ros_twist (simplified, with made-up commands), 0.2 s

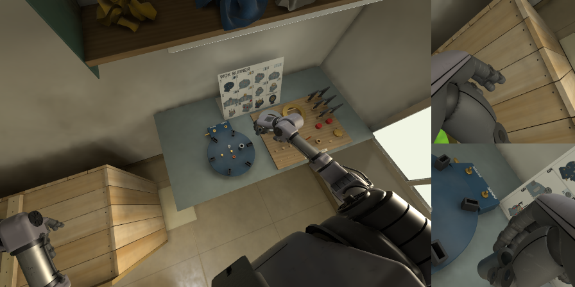R 411 -450 135, 0 -1 -100, 95 31 0, 19, tips 15 28 124, 22 61 125, 5 63 125, -12 42 56, -28 40 51. L 410 523 292, -54 21 -82, -84 -13 52, 96, tips 15 12 123, 26 -105 124, 5 -106 125, -16 -106 122, -40 -102 103. Base. Camera 208 -30 943, 31 -19 -93, -53 -85 0

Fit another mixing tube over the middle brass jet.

right_twist: {linear: {x: 0.000, y: 0.252, z: 0.039}, angular: {x: 0.00, y: 0.00, z: 0.00}}
right_gripper: {position: 0.004}
right_thumb: {thumb_x: 0.000, thumb_y: 0.000, thumb_z: 0.000}
right_index: {index_x: 0.000, index_y: 0.000, index_z: 0.000}
right_middle: {middle_x: 0.000, middle_y: 0.000, middle_z: 0.000}
right_ring: {ring_x: 0.000, ring_y: 0.000, ring_z: 0.000}
right_little: {little_x: 0.000, little_y: 0.000, little_z: 0.000}
left_twist: {linear: {x: 0.000, y: 0.000, z: 0.000}, angular: {x: 0.00, y: 0.00, z: 0.00}}
left_gripper: {position: 0.096}
left_thumb: {thumb_x: 0.000, thumb_y: 0.000, thumb_z: 0.000}
left_index: {index_x: 0.000, index_y: 0.000, index_z: 0.000}
left_middle: {middle_x: 0.000, middle_y: 0.000, middle_z: 0.000}
left_ring: {ring_x: 0.000, ring_y: 0.000, ring_z: 0.000}
left_little: {little_x: 0.000, little_y: 0.000, little_z: 0.000}
cmd_vel: {linear: {x: 0.000, y: 0.000}, angular: {z: 0.00}}
